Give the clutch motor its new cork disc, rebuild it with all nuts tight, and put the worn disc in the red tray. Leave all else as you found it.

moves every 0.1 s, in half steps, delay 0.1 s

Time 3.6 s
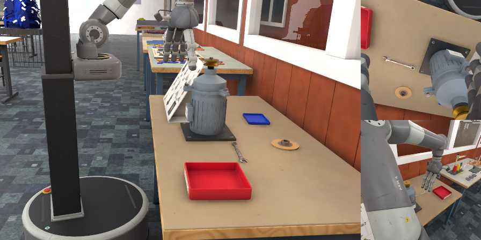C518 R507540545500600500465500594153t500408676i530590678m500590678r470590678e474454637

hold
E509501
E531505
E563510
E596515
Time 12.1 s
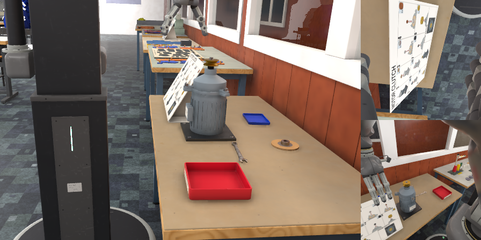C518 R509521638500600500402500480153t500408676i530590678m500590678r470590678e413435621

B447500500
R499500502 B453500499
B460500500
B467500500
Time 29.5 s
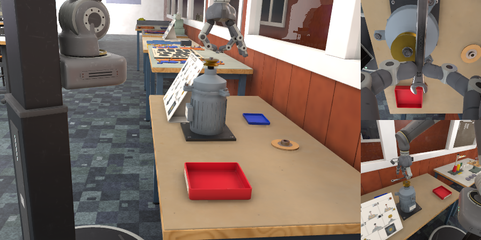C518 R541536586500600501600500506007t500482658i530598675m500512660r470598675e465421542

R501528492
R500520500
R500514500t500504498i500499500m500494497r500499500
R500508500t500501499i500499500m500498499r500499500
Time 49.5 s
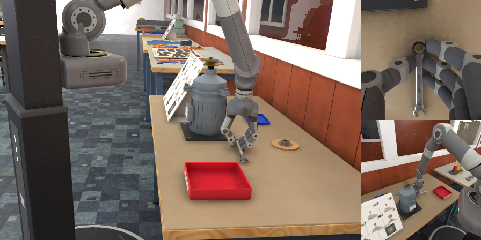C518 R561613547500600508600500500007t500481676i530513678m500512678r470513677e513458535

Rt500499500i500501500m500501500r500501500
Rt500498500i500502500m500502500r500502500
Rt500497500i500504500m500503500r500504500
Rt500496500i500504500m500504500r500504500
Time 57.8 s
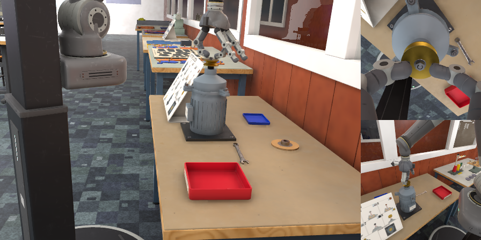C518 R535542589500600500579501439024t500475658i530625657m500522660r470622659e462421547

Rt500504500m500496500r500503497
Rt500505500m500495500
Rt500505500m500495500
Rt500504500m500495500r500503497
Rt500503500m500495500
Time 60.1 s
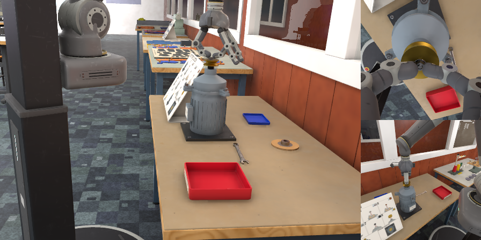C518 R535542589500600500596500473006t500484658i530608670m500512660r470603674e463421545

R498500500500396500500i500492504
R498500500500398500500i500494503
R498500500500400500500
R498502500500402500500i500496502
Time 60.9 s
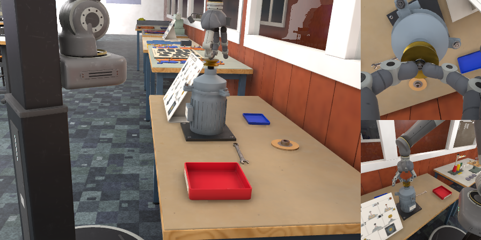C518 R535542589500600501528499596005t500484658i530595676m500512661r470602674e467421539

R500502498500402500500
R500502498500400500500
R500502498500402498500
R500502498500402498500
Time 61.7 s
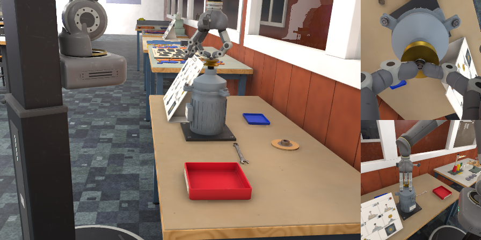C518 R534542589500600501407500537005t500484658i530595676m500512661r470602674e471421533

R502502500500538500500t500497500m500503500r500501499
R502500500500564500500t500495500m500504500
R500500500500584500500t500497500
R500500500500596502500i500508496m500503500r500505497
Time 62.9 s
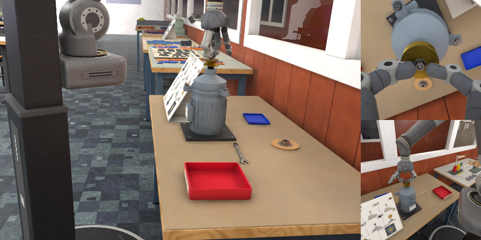C518 R535542589500600500554499584014t500481658i530622659m500517661r470622660e466421540

R500500498500598502500i500501499
R500500498500598502500
R502500498500598500500
R500500500500598500500
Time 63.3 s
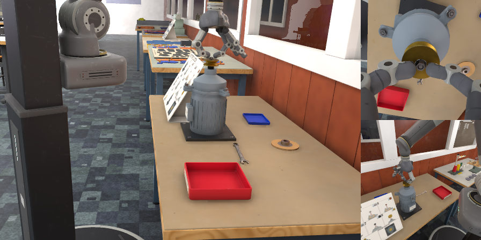C518 R535542589499600500594500533014t500481658i530624657m500517661r470624657e465421543

R500500500500598500500
R500500500500598500500
R498500500500598500500
R498500500500598500500
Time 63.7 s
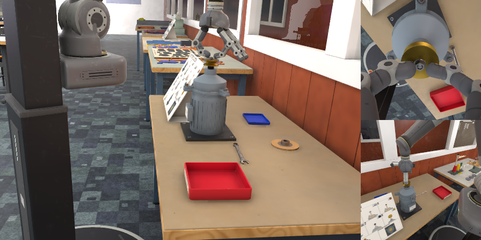C518 R535542589500600500586501450014t500481658i530624657m500517661r470625657e463421546

R500500498500598500500
R500500500500598500500
R500500500500598500500
R498500500500598500500
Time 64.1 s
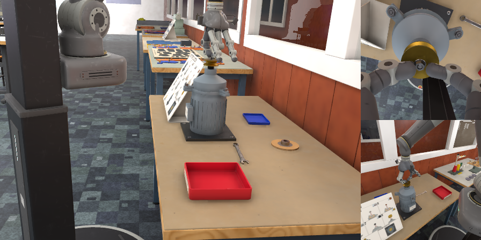C518 R535542588500600501527501404014t500481658i530624657m500517661r470625657e460421549

R498500500500598500500
R500500500500598500500
R500500500500598502500
R500500500500580502500
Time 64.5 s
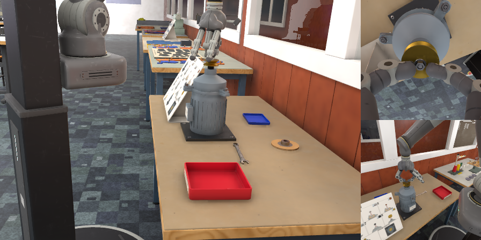C518 R535542588500600501453501412014t500481658i530624657m500517661r470625657e457422553

R500500500500540500500
R500500500
hold
hold
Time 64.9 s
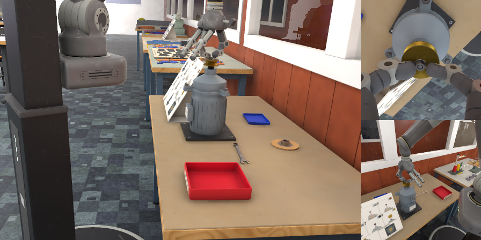C518 R535542588500600501424501435014t500481658i530624657m500517661r470625657e456423555

Rt500505500m500494500
hold
hold
Rt500504500m500498499
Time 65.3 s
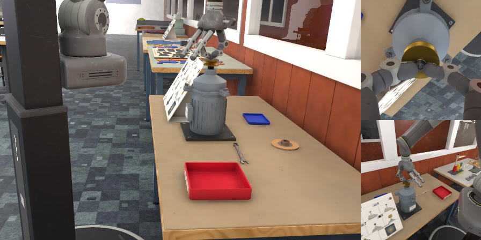C518 R535542589500600501424501435007t500483658i530624657m500514661r470625657e456423555

Rt500501499i500499501m500496498r500499501
Rt500502498i500495505m500493496r500495504
Rt500504496i500493506m500490494r500493506
Ri500493506m500491495r500493506
R500500500500488500500t500506496i500492506m500490495r500492506
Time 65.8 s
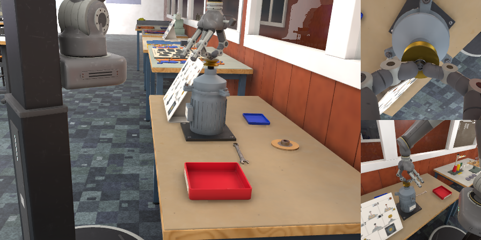C518 R535542588500600501424501434006t500484658i530619662m500513660r470620661e456423555

R500500500500464500500t500506497i500492506r500492506
R500500500500438500500i500492506r500492506
R502500500500418500500i500492505r500492505
R500500502500406500500i500492505r500492505
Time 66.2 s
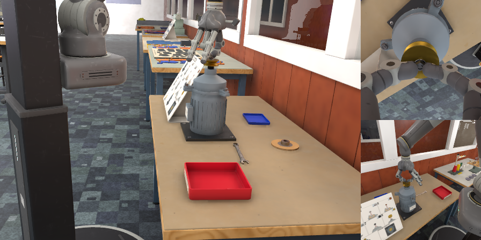C518 R535542588500600501452501412006t500484658i530611668m500513660r470611668e457422553

R500500502500400498500
R500500502500400498500i500493504m500491495r500494503
R500500502500402500500
R500500500500402500500r500495502
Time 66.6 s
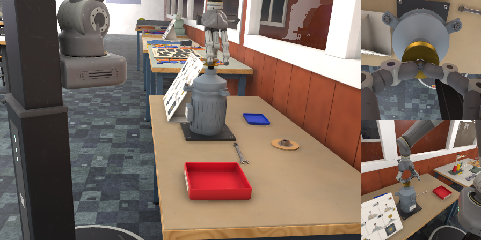C518 R535542588500600501526501403006t500484658i530603673m500513660r470603673e460421549

R500500500500400500500i500497501r500495502
R500500500500400498500r500495502
R500500500500402498500i500497501r500496502
R500500502500402500500i500496501
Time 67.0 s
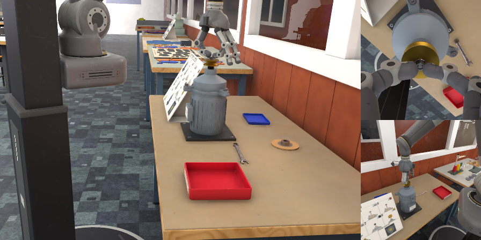C518 R535542589500600501586500448006t500484658i530598675m500513660r470597675e462421546

R500500500500400500500
R500500500500400500500
R500500500500402500500
R500500500500402500500
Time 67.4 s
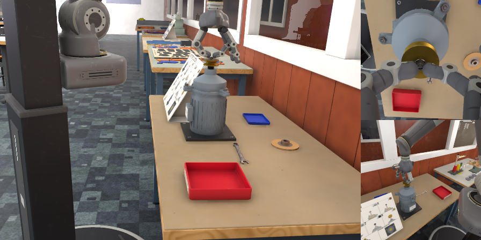C518 R535542589500600500599500514006t500484658i530594676m500513660r470595676e464421543

R500500500500402500500
R500500500500402500500
R500500500500400500500
R500500500500400500500
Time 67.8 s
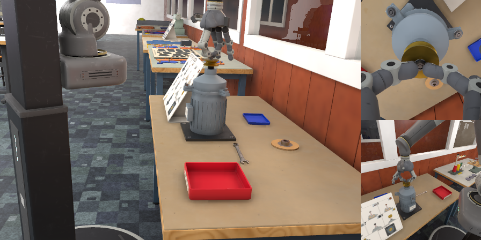C518 R535542589500600500554500584006t500484658i530594676m500513660r470595676e466421540

R500500500500402500500
R500500500500402500500
R500500498500400500500
R500500498500402500500
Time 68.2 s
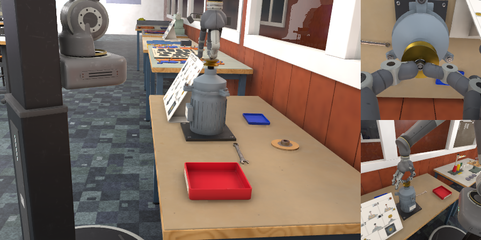C518 R535542589500600500480500598006t500484658i530594676m500513660r470595676e468421537

R500500498500402500500
R500500498500400500500
R500500498500400500500
R500500498500422500500t500503498m500495498
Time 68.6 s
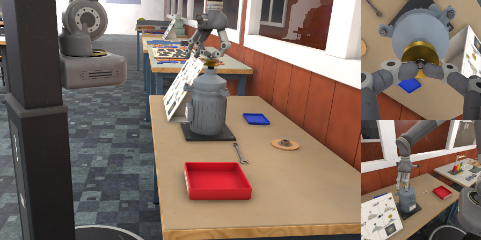C518 R534542589500600500418500557006t500484658i530594676m500513660r470595676e470421534

R500500500500464500500t500501500m500499500
R500500500500506500500t500499500m500501500
R500500500500538500500t500497500m500503500
R500502500500562500500t500496500m500504500
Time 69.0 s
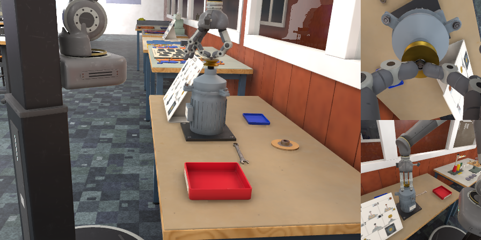C518 R534542589500600500409500541006t500484658i530594676m500513661r470595676e471421533

R500500500502582500500
R500500500502596500500i500512494r500512494
R500500502500598500500i500520489r500517491
R500500502500598502500t500500499i500518490r500517490
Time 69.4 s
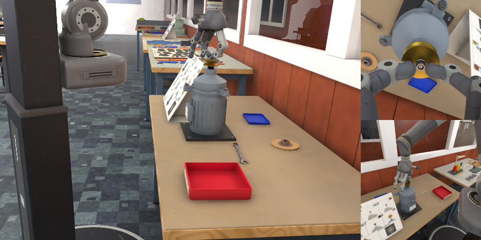C518 R535542589500600501453499588013t500480658i530600673m500517661r470600674e470421535

R500500500500600502500i500518488r500516489
R500500498500600500500r500513490
R500498500500598500500i500509493r500511491
R500498500500598500500i500505496
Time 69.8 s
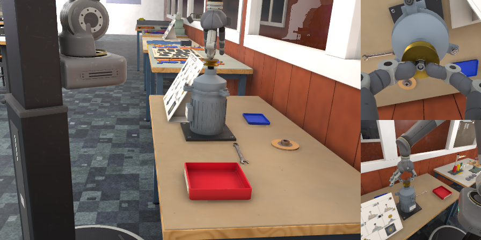C518 R535542589500600501518499598013t500481658i530619661m500517661r470618663e468421538

R502500500500598500500i500503497
R500500500500598502500
R500500498500598502500e488502519
R502500498500598500500
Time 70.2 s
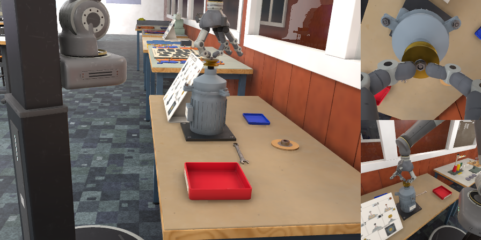C518 R535542589500600500586500550013t500481658i530621660m500517661r470624657e466421541

R500500500500598500500i500503497
R500500498500600500500i500503497
R500500498500598500500i500503497
R500500500500598500500i500503497
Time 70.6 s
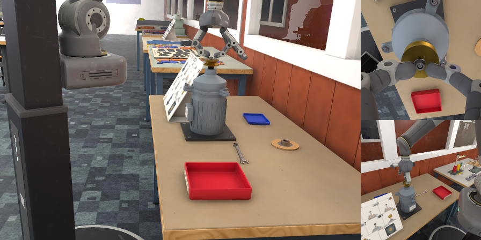C518 R535542588500600501597500476013t500481658i530619662m500517661r470624657e463421544

R500500500500598500500i500507494
R498500500500598500500i500507494
R498500500500598500500
R500500500500598500500
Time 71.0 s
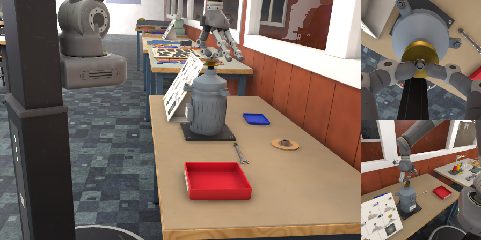C518 R535542588500600501553501415013t500481658i530623659m500517661r470624657e461421547

R500502500500598502500
R500500500500598502500
R498500500500598500500
R498500500500598500500
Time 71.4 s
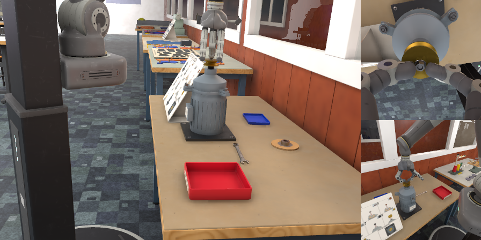C518 R535542588500600501489501401013t500481658i530624657m500517661r470624657e459422551

R498500500500598500500
R500500500498580500500
R500500500500540500500
hold
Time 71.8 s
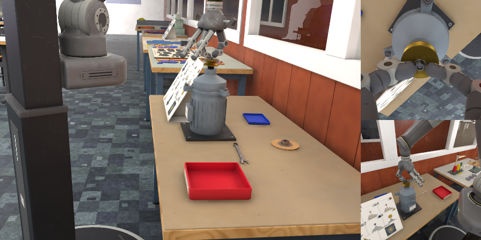C518 R534542588500600500427500432013t500481658i530625657m500517661r470624657e456423555

hold
hold
Rt500505500m500494499
hold
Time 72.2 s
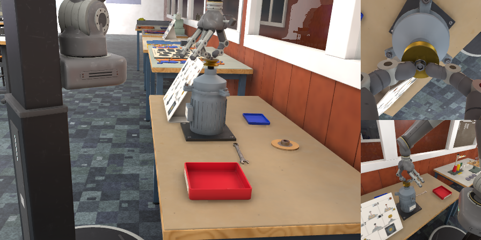C518 R535542588500600501424501435013t500481658i530625657m500517661r470624657e455423555

hold
Rt500501500m500498500
Rt500501499i500499500m500497498r500499501
Rt500503498i500496503m500494497r500494505
Rt500504497i500493506m500491495r500493506
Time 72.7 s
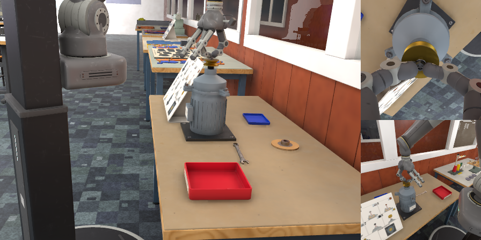C518 R535542588500600501424501435006t500484658i530624658m500513660r470624657e455423555

Ri500492506r500492506
R500500500500488500500t500505497i500492506r500492506
R500500500498464500500i500492506r500492506
R500500500498438500500i500492505r500492505
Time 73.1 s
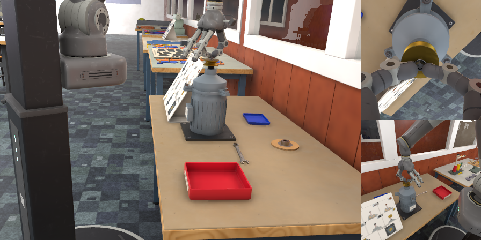C518 R535542588500600501427501432006t500483658i530615664m500512660r470616664e456423555

R500500500500418500500i500492505r500492505
R500500500500406500500i500492505r500492505
R500500502500400500500i500492505r500492505
R500500502500400500500i500492505r500492505
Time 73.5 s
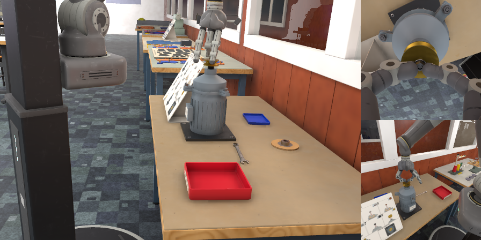C518 R535542588500600500478500403006t500484658i530607670m500512660r470606670e458422552

R500500502500402500500i500492504r500493504
R500500502500400500500
R500500502500400500500
R500500500500402500500i500497501
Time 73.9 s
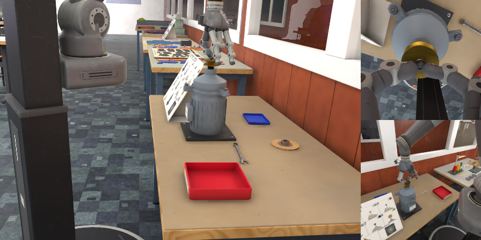C518 R535542588500600500552500415006t500484658i530597675m500513660r470598675e461421548

R498500500502402500500
R498500500502400500500
R498500500500402500500
R498500500500402498500
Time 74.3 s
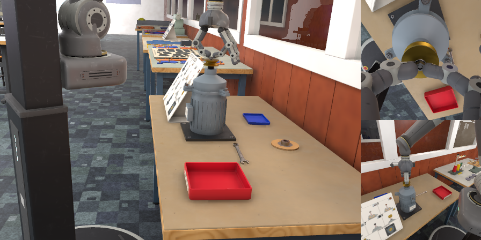C518 R535542589500600501594500466006t500484658i530595676m500513660r470597676e463421544

R500500500500402500500
R500500500500402500500
R500500500500400500500
R500500498500400500500
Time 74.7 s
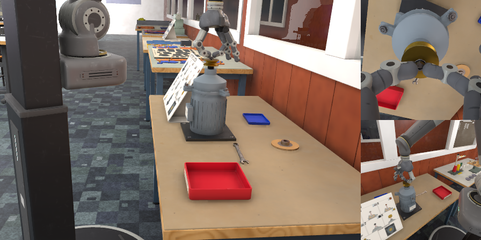C518 R535542589500600500587500549006t500484658i530594676m500513660r470597676e465421541

R500500498500402500500
R500500498500402498500
R500500498500402500500
R500500498500400500500
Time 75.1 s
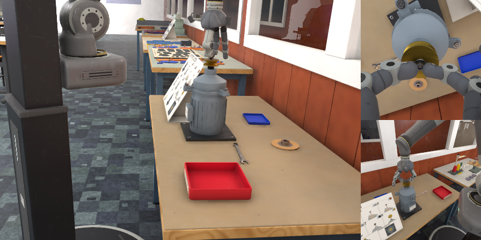C518 R535542589500600500528499596006t500484658i530594676m500513660r470597676e467421539

R500500498500400500500
R500500498500402500500
R500500498500402500500
R500500498500400500500
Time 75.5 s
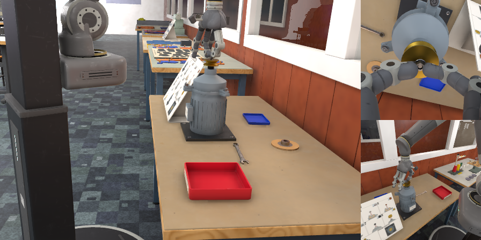C518 R534542589500600500453500589006t500484658i530594676m500513660r470597676e469421536

R500500498500402500500
R502500500500422500500t500503499m500495498
R502500500500462500500t500501500m500499500
R502500500500504500500t500498500m500501500
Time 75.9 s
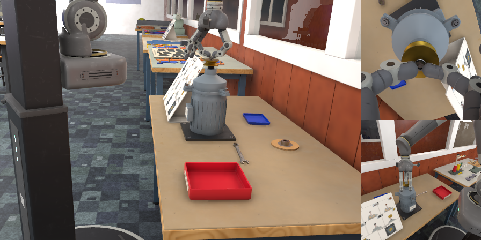C518 R534542589500600500407500537006t500484658i530594676m500513660r470597676e471421533

R500500500500538500500t500497500m500503500
R500500500500564500500m500503500
R500500502500584500500i500502499m500503500r500502499
R500500502500594500500i500515492r500514492
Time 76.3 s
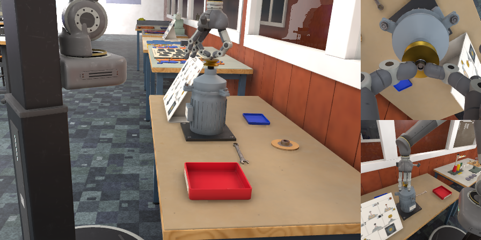C518 R535542589500600500418500558010t500482658i530594676m500515660r470597676e470421534

R500500502500598500500i500517491r500517490
R500500500500600500500i500517490r500516490
R500500500500600500500i500515489r500513491
R500500500500598500500i500513490r500510492
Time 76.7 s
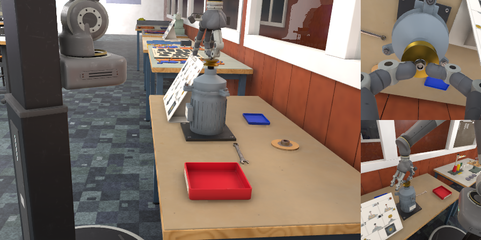C518 R535542589500600500480500598012t500481658i530610668m500517660r470613667e468421537

R500500500500598500500i500510492r500507494
R500500500500598500500r500505496
R500500498500598500500i500503498r500505496
R502500498502600500500r500504496
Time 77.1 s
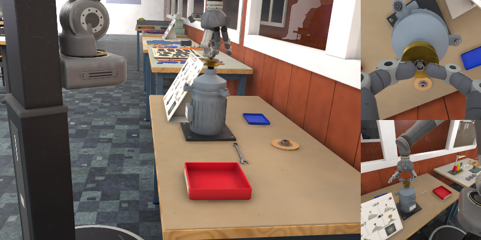C518 R535542589500600500553500585013t500481658i530623658m500517660r470621661e467421539

R500500498502598500500
R500500500500598502500r500502498
R500500500500598502500r500504496
R500500500500598500500
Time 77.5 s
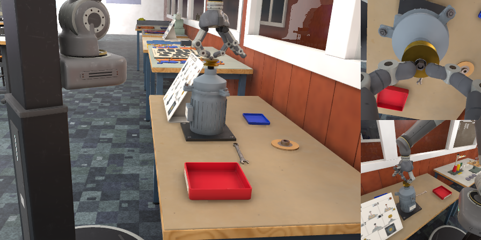C518 R535542589500600501594500533013t500481658i530625657m500517660r470621660e465421542

R500498498500598500500
R500498498500598500500
R500500500500598500500
R498502500500598500500
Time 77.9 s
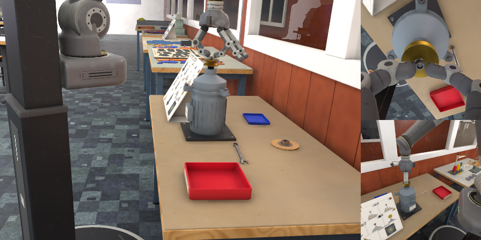C518 R535541588500600501586500450013t500481658i530625657m500517660r470622660e463421545

R498500500500600500500e486502523
R500500500500598500500
R500500500500598502500
R500500500500598502500
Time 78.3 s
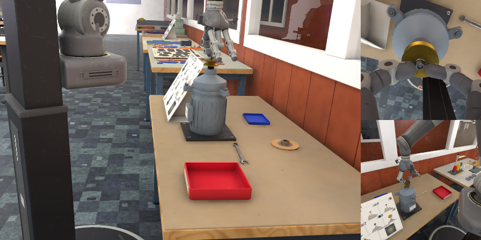C518 R535541589500600501527501404013t500481658i530625657m500517660r470622660e460421549

R500500500500598500500
R498500500498598500500
R498500500500600500500
R500500500500580500500
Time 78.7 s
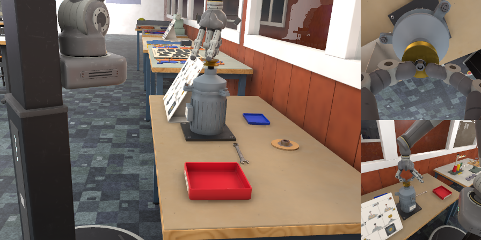C518 R535541588500600501453500412013t500481658i530625657m500517660r470622660e457422553

R500500500500538500500
hold
hold
Rt500503500m500496500r500503497
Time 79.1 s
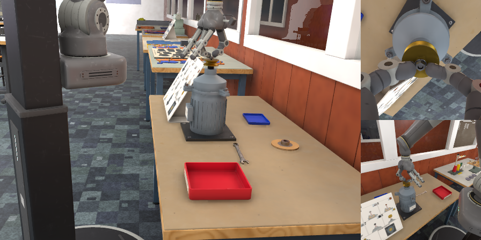C518 R535542589500600501424501435013t500481658i530625657m500517660r470622660e455423555

R500500500500500500500t500505500m500495500
Rm500495500
Rt500504500m500494500
Rt500500499m500498498
Rt500502498i500498501m500495497r500502498
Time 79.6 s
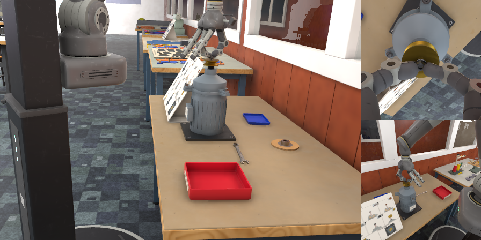C518 R535541589500600501424501435006t500484659i530625657m500513661r470621660e455423555

Rt500504497i500494505m500492495r500498502
Rt500505497i500492506m500491495r500494505
R500500500500496500500i500492506r500492506
R500500500500476500500i500492506r500492506
R500500500500452500500i500492505r500494504
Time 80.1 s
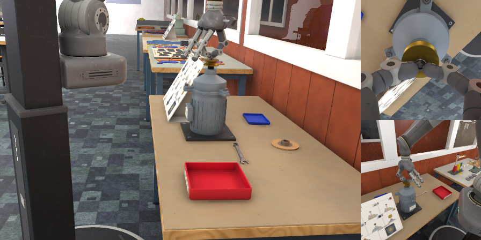C518 R535542588500600501425501434006t500484658i530617663m500513660r470616665e455423555

R500500500500428500500t500506497i500492505r500494504
R500500500500410500500i500492505r500495503
R500500500500402500500i500492505r500495503
R500500500500400500500i500492505r500496503
